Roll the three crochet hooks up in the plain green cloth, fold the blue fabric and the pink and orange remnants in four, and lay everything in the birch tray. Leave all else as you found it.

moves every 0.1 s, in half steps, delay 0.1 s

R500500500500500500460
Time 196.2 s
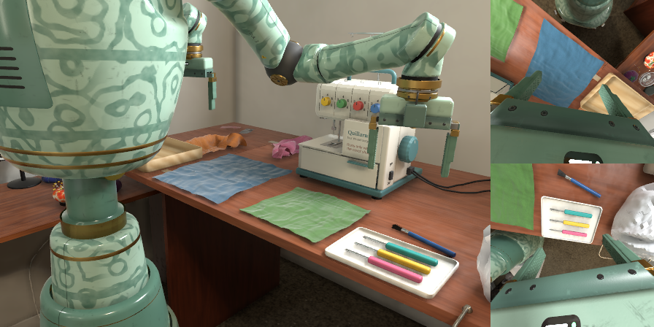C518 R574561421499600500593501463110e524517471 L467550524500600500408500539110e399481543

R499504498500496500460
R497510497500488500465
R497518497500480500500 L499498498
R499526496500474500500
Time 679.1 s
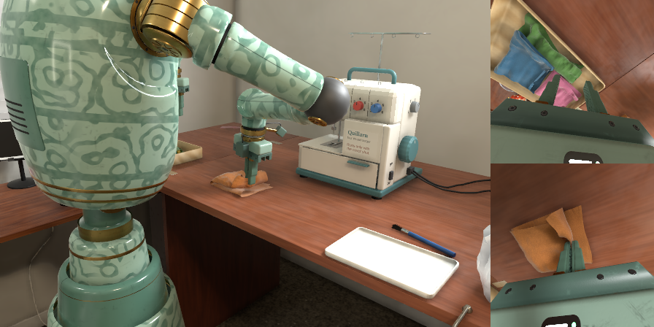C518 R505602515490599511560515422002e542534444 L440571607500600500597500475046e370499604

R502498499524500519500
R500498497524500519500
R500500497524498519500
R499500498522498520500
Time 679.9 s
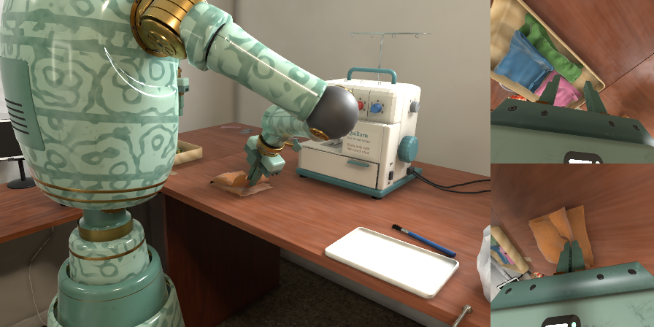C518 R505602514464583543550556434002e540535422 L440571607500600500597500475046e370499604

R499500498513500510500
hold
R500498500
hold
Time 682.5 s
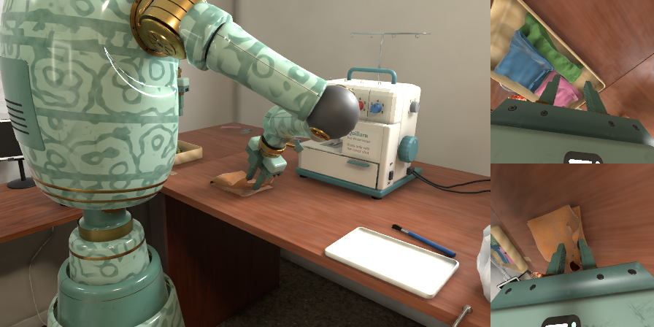C518 R507602513469588537554548430026e540534424 L440571607500600500597500475046e370499604

R507502489480502483500
R508502488480502483500
R510502487480500483500
R511502482480500483500
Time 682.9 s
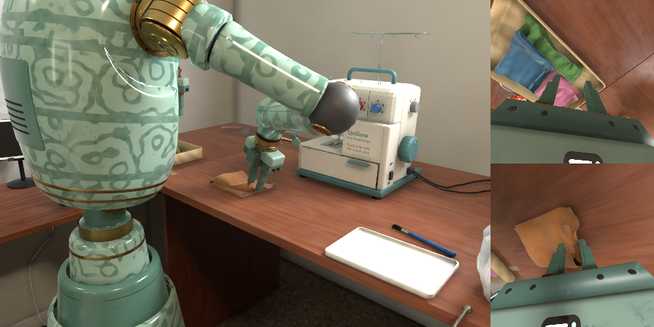C518 R509603510481595523558530424026e542533430 L440571607500600500597500475046e370499604

R514502480481500484500
R515502477484500487500
R515498477485500489500
R514492480487500490500
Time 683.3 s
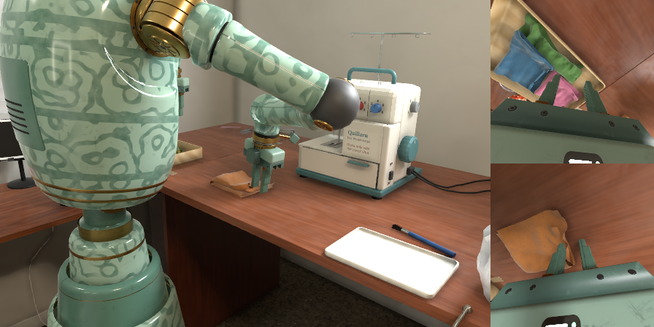C518 R512603506491599511561514422026e543532433 L440571607500600500597500475046e370499604

R513486484489500491500
R508480488492500494500
R503476492495500497500
R503476495495500497500
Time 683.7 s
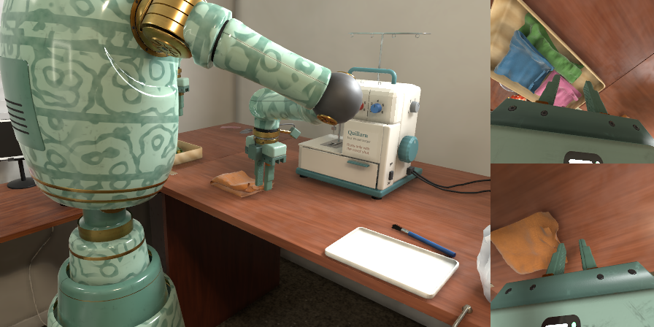C518 R514599503496600505561507421026e544529434 L440571607500600500597500475046e370499604

R502476496
R502474499497500497500
R500474500
R500476500499500498500
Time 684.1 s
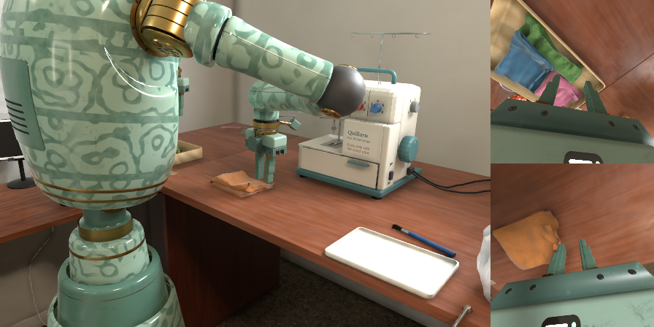C518 R514594502498600503561504421026e545527435 L440571607500600500597500475046e370499604

R499476498499500498500
R499474498497500497500
R500474500
R498476501497500500500
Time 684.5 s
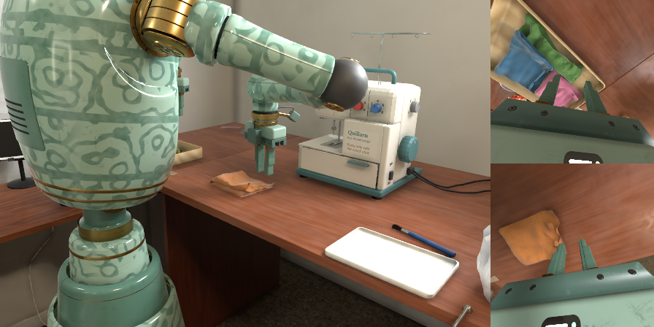C518 R514589502500600502561502421026e546524436 L440571607500600500597500475046e370499604

R498480501497500500500
R499484498
hold
R500496500
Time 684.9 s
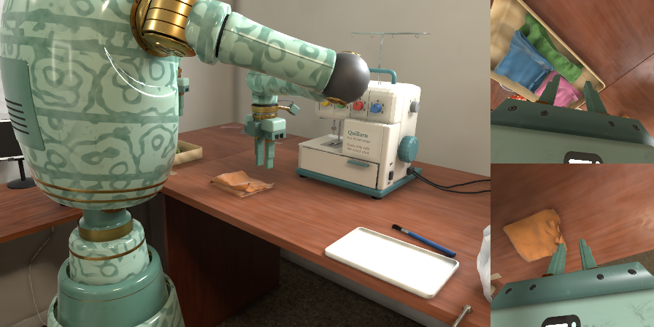C518 R514585502500600500561500421026e547521438 L440571607500600500597500475046e370499604

hold
hold
R497502500500492500496
R496504501500482500500
R493504504499474498496
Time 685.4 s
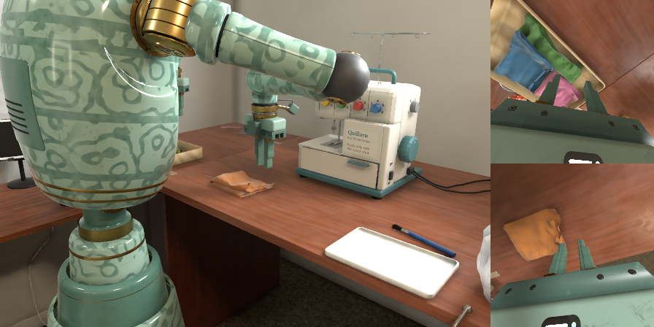C518 R514586503500600500566501425022e547522438 L440571607500600500597500475046e370499604

R492506506499468498500
R492506506500464500496
R493506504500464500500
R493506504500464500496
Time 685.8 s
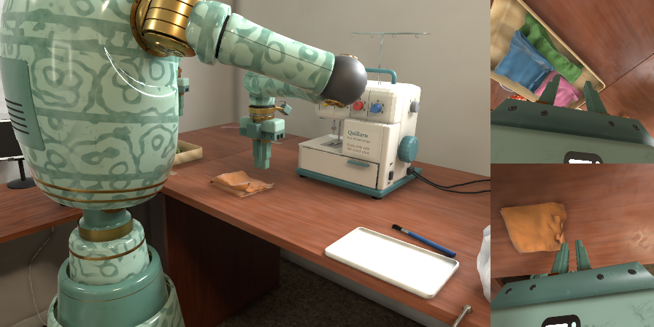C518 R512587504500600500583500444014e547523440 L440571607500600500597500475046e370499604

R491506505500464500500
R491506505500462500497
R491506505499462498500
R491506505499464498497
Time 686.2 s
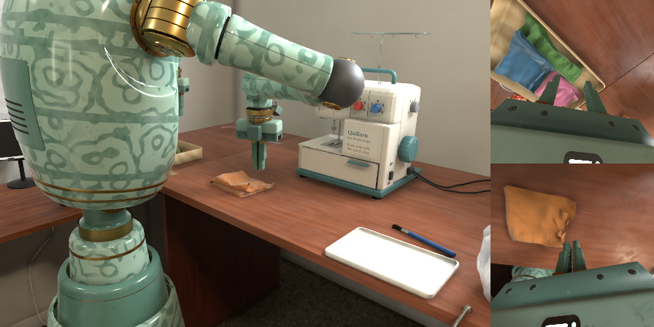C518 R510589505500600500595500469004e546525442 L440571607500600500597500475046e370499604

R491506505500466500500
R491508505498464501500
R491506505498464501500e494514505
R493506504500464500500
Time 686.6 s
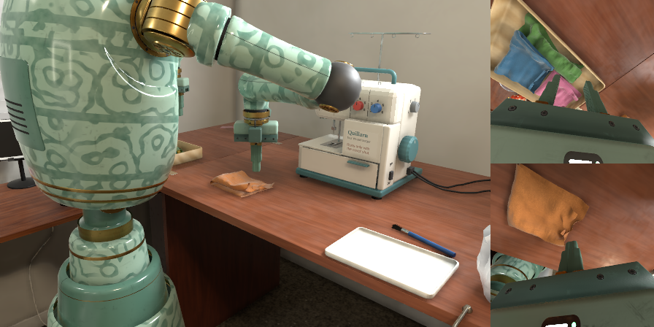C518 R509590506500600500600500496000e545527444 L440571607500600500597500475046e370499604

R491506505500464500500
R492506506500464500500
R494506505500464500500
R493508504500464500500
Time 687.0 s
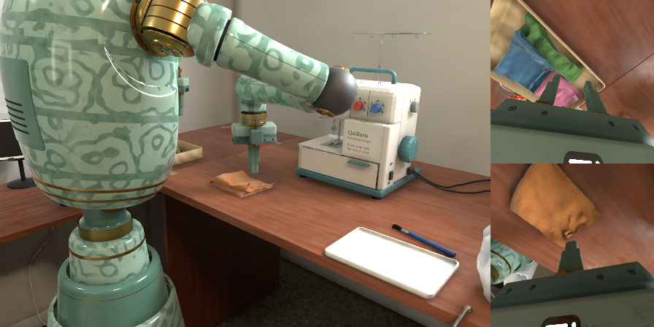C518 R507592508500600500597500523000e544529445 L440571607500600500597500475046e370499604

R493508504499464498500
R493512504499464498500
R492516506500464500500
R494522505500464500500
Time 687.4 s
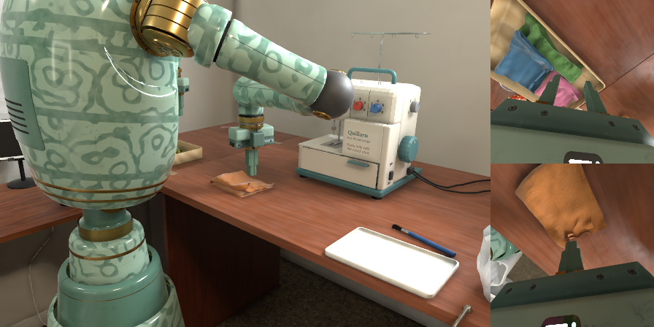C518 R505594509500600500588500548000e543531447 L440571607500600500597500475046e370499604

R495528504500466500500
R494534502500476500500
R496536501500488500500
R500530500500496500500
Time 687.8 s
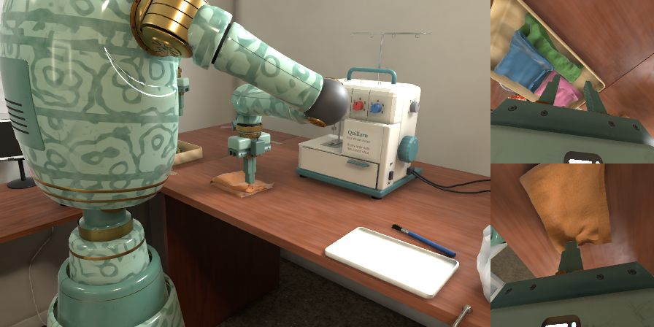C518 R504602509500600500577500563000e541535447 L440571607500600500597500475046e370499604

R500520500
R499512498
hold
hold
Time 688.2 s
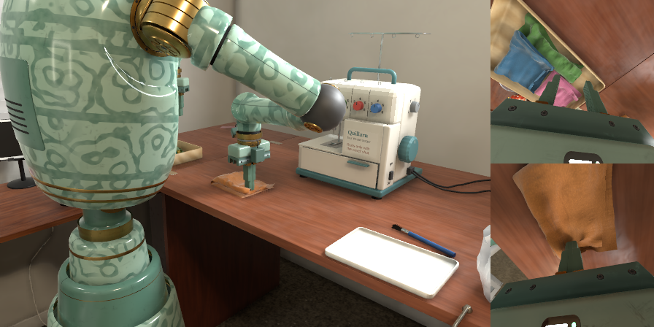C518 R504605509500600500577500564000e540537447 L440571607500600500597500475046e370499604

R500498500
R500498500500500500540
R500498500500500500540
R500500500502500499540
R500500500502500499532
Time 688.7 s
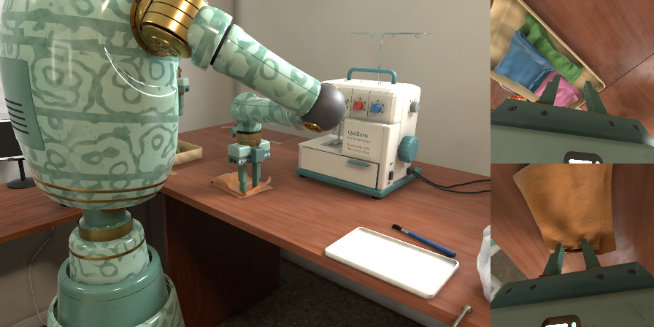C518 R504604510500600500577500564043e540537447 L440571607500600500597500475046e370499604

R499500498500500500500
hold
hold
R500498500
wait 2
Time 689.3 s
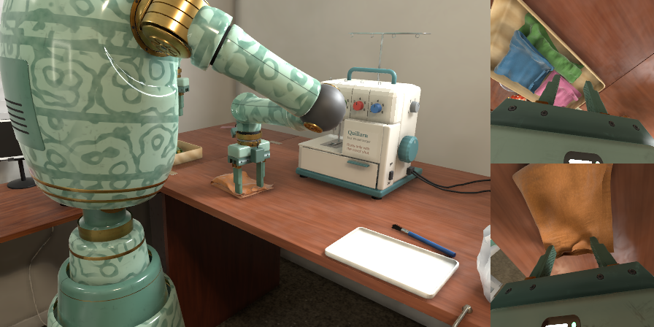C518 R504604510500600500577500564066e540537447 L440571607500600500597500475046e370499604

hold
R499482498 L511500482500504500500
R500464497 L525504465502508499500
R505448493 L538506446502512499500
R508442488 L545506436500514500500e552496511
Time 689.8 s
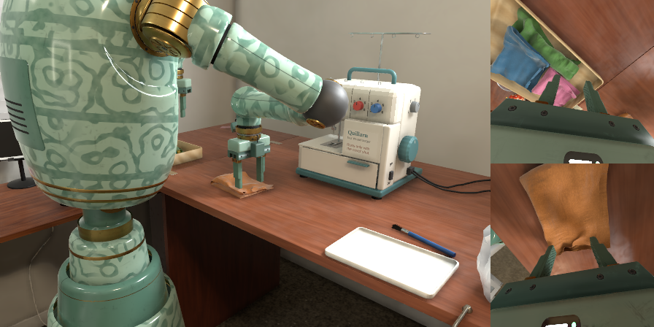C518 R505598509500600500577500564066e542533447 L445572601500600500595500470046e375500605

R511450482500502500500 L548508430500516500500
R515464477500506500500 L550510429500518500500
R519476473500508500500 L548512427499518498500
R522480471498508501500 L547512429499518498500
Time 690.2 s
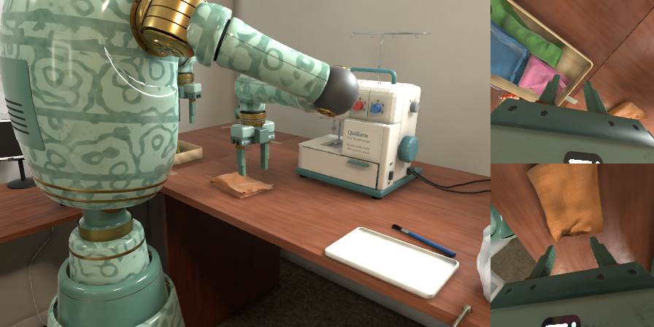C518 R508589504500600501579499561066e545527442 L455575586500600500591500458046e389500607

R522482468498508501500 L547512429500516500500
R523484465500510500500 L546512427500516500500
R524484464500510500500 L546514427499516498500
R524484464500508500500 L547514429499516498500
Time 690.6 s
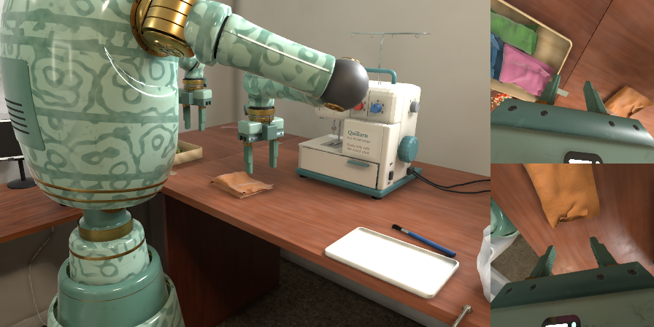C518 R513586497500600500583500556066e547523432 L465578570500600500585500447046e405503605

R524484464500508500500 L547514431500518500500
R524486464500508500500 L545516430500516500500
R527486461500510500500 L547522431499514498500
R531486456500512500500 L546528434499514498500
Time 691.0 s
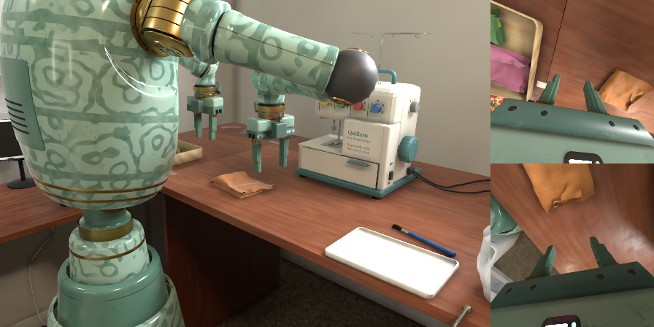C518 R519583489500600501587500550066e546518422 L475582555500600500578500438046e422507600

R531486453499514498500 L546532437500514500500
R531488453499514498500 L546534437502512499500
R531488453500514500500 L546534437500512497500
R529490454500514500500 L546534440499512498500
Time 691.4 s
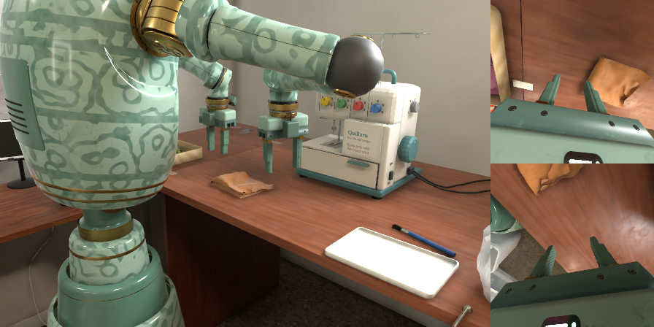C518 R526580479500600500591500541066e543513409 L486589541500600500572500430046e436513590

R524492464500510500500 L535526452499510498500
R516494476498506501500 L524518466499506498500
R508496488498504501500 L513508484502504499500
hold
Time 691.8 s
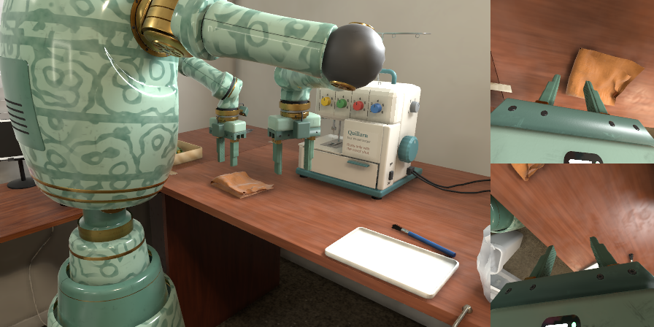C518 R530579474500600500594500535066e541510403 L491593533500600500568500426046e443517583

hold
hold
L498500501
hold
L498500501
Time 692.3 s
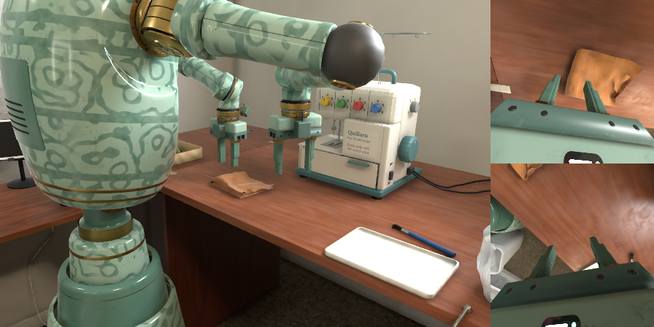C518 R530579474500600500594500535066e541510403 L491594534500600501568500426046e443517583

L498500501
hold
hold
L499506498497502500500
L499516498496504498500
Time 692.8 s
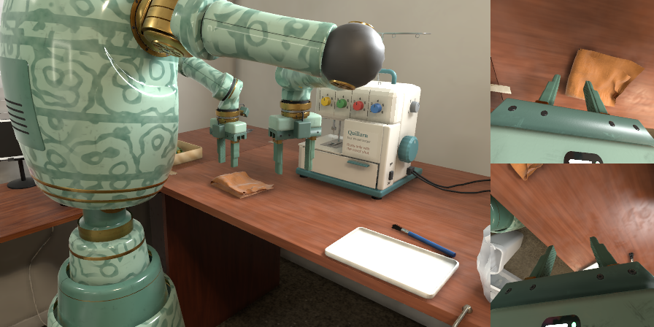C518 R530579474500600500594500535066e541510403 L491594534500600500567500426046e443518583

L497524497496504495500
L496528495496506495500
L496530498
L497530500
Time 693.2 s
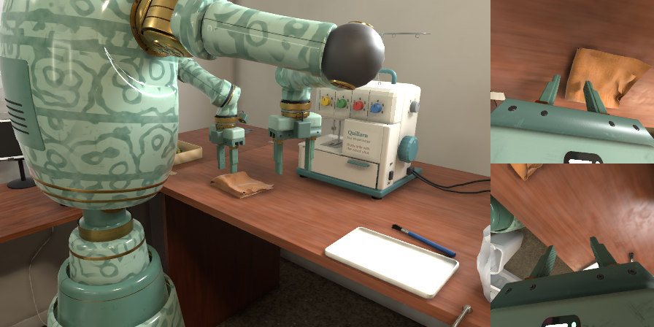C518 R530579474500600500594500535066e541510403 L491600533502600497565496424046e441523583

L499524498
L499518498
hold
hold
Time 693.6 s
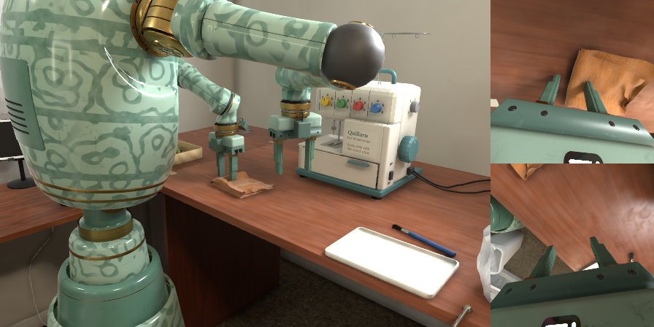C518 R530579474500600500594500535066e541510403 L491604533502600497565496424046e440526582

hold
hold
hold
L500498497
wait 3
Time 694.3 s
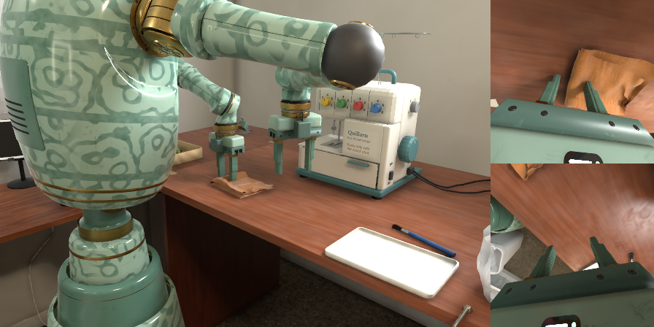C518 R530579474500600500594500535066e541510403 L491604533502600497565496424046e440526582

hold
L500500500
L500502500
hold
L499502498
L499502498
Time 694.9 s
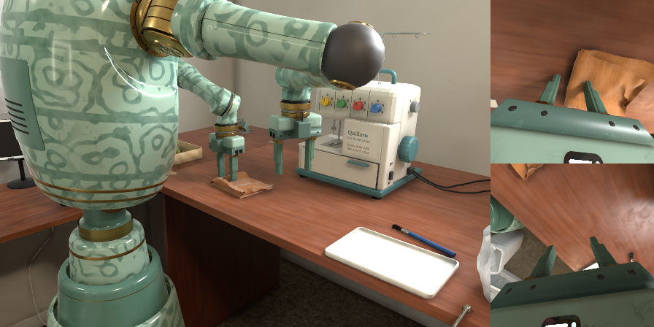C518 R530579474500600500594500535066e541510403 L491604533502600497565496424046e440526582

L500504500
hold
hold
L497500500
hold
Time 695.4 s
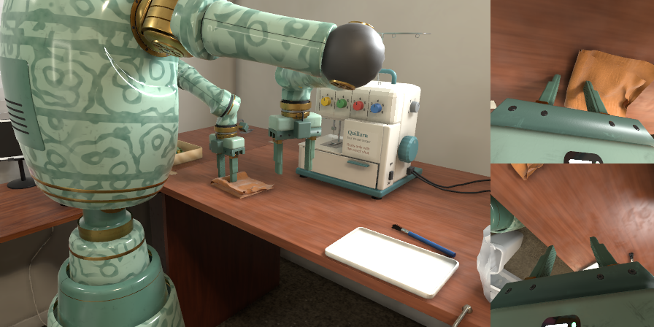C518 R530579474500600500594500535066e541510403 L491605533502600497565496424046e440526582

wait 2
L500500500
hold
L500502500
hold
L499502498
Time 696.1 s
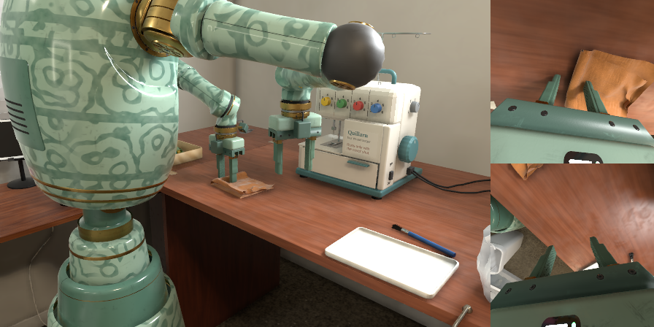C518 R530579474500600500594500535066e541510403 L491606533502600497565496424046e440527582

hold
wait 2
L500500500500500500496
hold
L502500499500500500496
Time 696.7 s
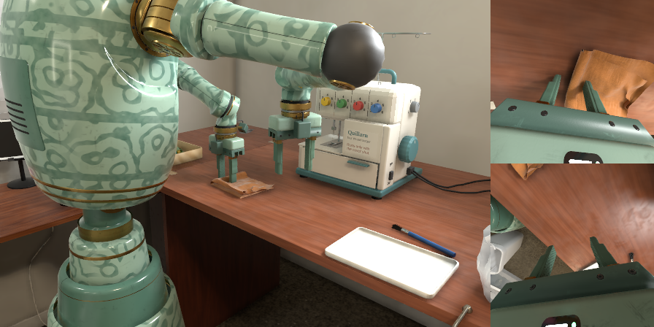C518 R530579474500600500594500535066e541510403 L491606533503600497565496424042e440527582

L502502496500500500496
L502502496500500500496
L502500496500500500496
L502500496500500500496
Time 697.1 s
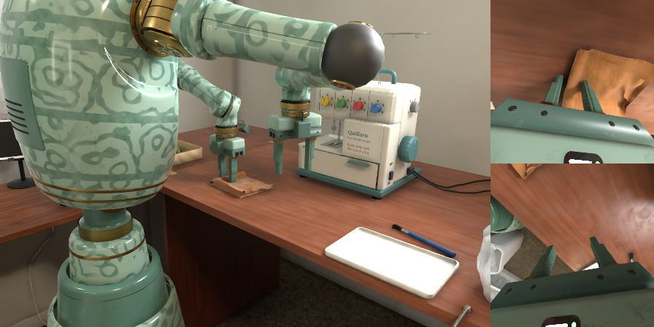C518 R530579474500600500594500535066e541510403 L491606532503600497565496424033e441527581

L503500497501500502496
L503500497501500502496
L500502497500500500496
L500502497500500500496
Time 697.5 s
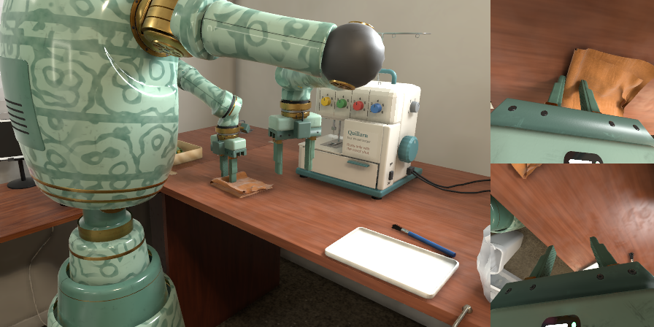C518 R530579474500600500594500535066e541510403 L492606532502600497565496424025e441527580

L500500497500500500496
L502502496500500500496
L502502496500500500496
L502500496500500500496
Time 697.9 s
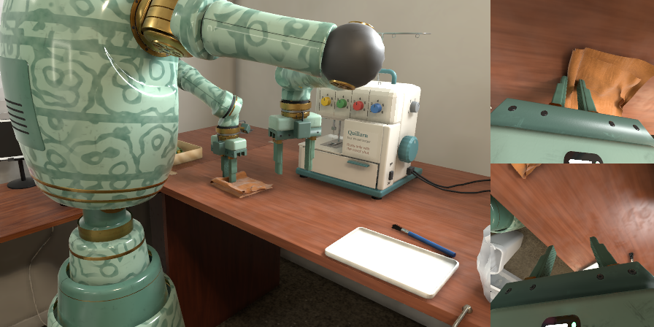C518 R530579474500600500594500535066e541510403 L492605531503600497565496424018e442527580

L503502497500500500496
L503502497500500500496
L502502496500500500496
L502502496500500500497
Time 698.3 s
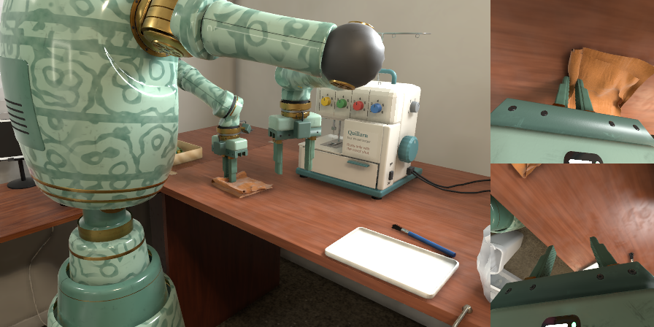C518 R530579474500600500594500535066e541510403 L493605530503600497565496424012e442527579

L502500496500500500497
L502502496
L502502496500500500497
L502500496
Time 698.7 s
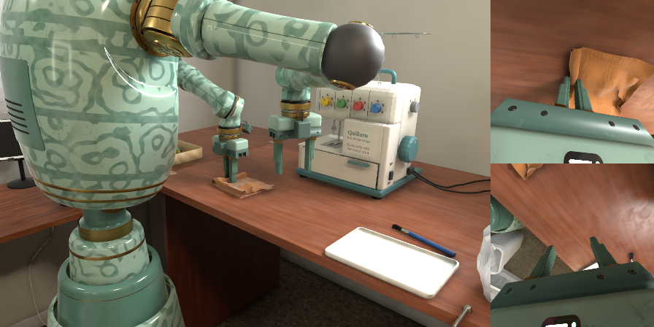C518 R530579474500600500594500535066e541510403 L494605530503600497565496424010e443527579

L503502497
hold
L500500497
hold
hold
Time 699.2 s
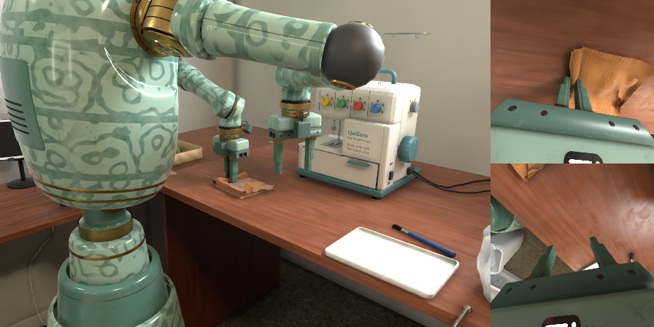C518 R530579474500600500594500535066e541510403 L494605529502600497565496424010e444527578

L500502500
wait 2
L496490501499500498500
L490476503497500497500
L481462508496498495500
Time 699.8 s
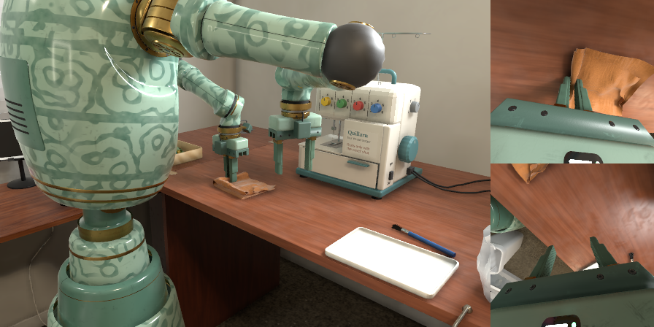C518 R530579474500600500594500535066e541510403 L493603529504600496564495424010e442526580

L471458512495498494500
L460460515495498494500
L453468516493496495500
L452472517495496497500
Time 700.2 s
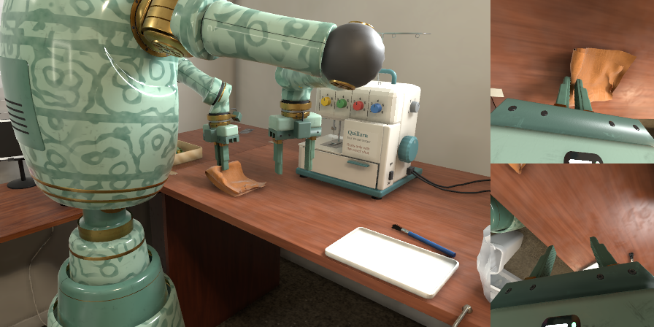C518 R530579474500600500594500535066e541510403 L485595532508599492566489425010e434521589

L452476517495496497500
L450478519495496497500
L450480522495496497500
L451482523493496495500
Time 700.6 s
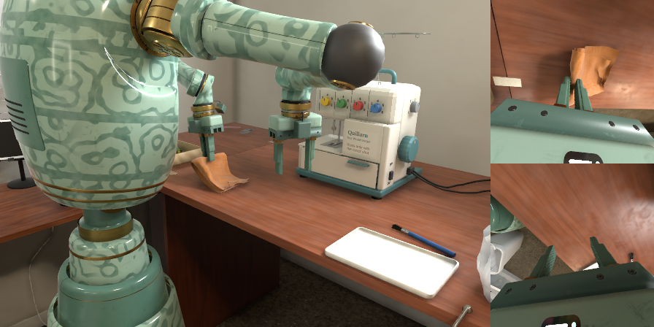C518 R530579474500600500594500535066e541510403 L475590537512599489567484428010e423519597

L453484525492496494500
L454486526491496492500
L454488529491498492500
L452490530491498492500
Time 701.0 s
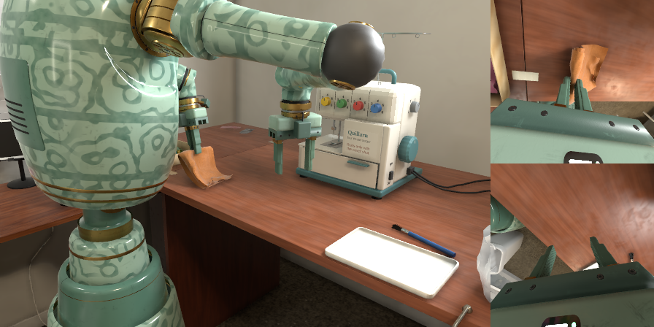C518 R530579474500600500594500535066e541510403 L465587543518597483568475431010e406518603

L453492532491498492500
L455492533493498495500
L457494536
L456494538
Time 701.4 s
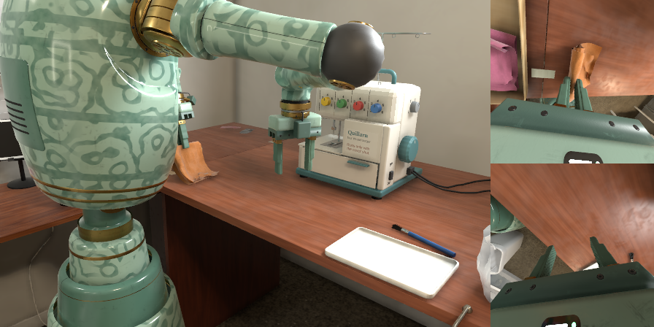C518 R530579474500600500594500535066e541510403 L455585550522595478568469433010e387515605

L456496540
L456496540
L457498539
L457498539
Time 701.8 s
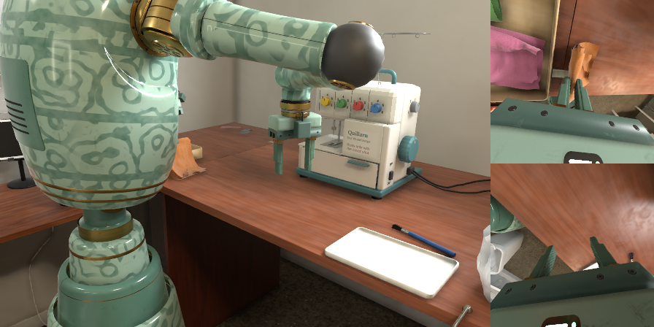C518 R530579474500600500594500535066e541510403 L446585559522595478568469433010e373511603

L456498540
L457498542
L458500541
L458500541
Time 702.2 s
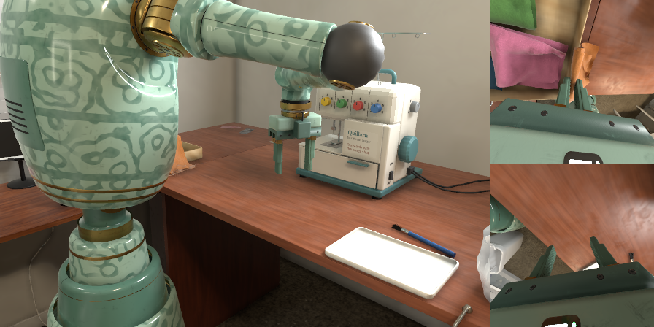C518 R530579474500600500594500535066e541510403 L437584568522595478568469433010e360507600

L459500538
L466500531
L477500522
L488500510
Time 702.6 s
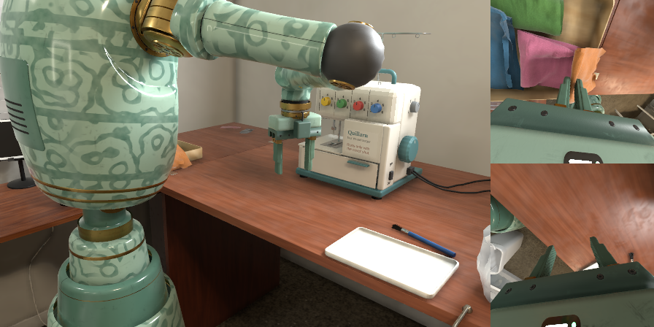C518 R530579474500600500594500535066e541510403 L430584575522595478568469433010e351505596

hold
hold
L500498500
hold
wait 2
